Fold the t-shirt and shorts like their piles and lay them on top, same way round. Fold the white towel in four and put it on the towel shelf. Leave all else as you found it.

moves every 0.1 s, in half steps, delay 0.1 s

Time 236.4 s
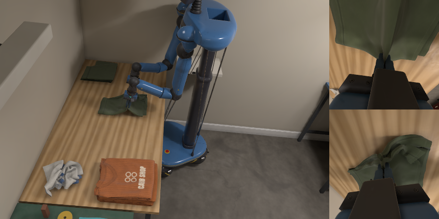C541 R469844696477597501597523496008e543809745 L469844648477597501597523496008e557814655

R484444505501500528500 L482442504501500528500
R479444505501500528500 L479442505500500530500
R479444505501500528500 L478444504500500530500
R478444507502500530500 L477444506501500528500
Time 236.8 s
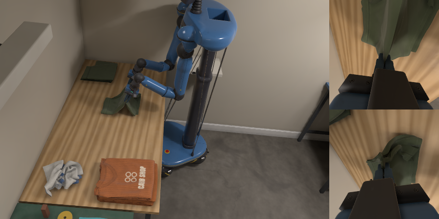C541 R466833697459591501591541496008e545810745 L465833649459591501591541496008e560814655

R477444508502500530500 L476444507503500529500
R476444507500500530500 L474446507502500530500
R473446508500502530500 L471446507500500530500
R469448511503502529500 L468446513500500530500
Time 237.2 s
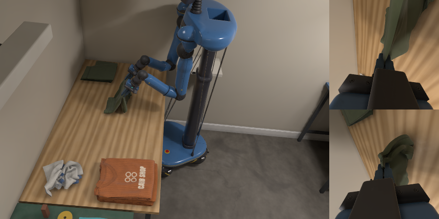C541 R461821699440580502580560497007e547811746 L459821651440580502580560497008e563814655

R466448513503500529500 L466448513502500530500
R465450515502500530500 L463450514502502530500
R466452516501500532500 L463452514501500532500
R464454517500500530500 L465454515502500530500
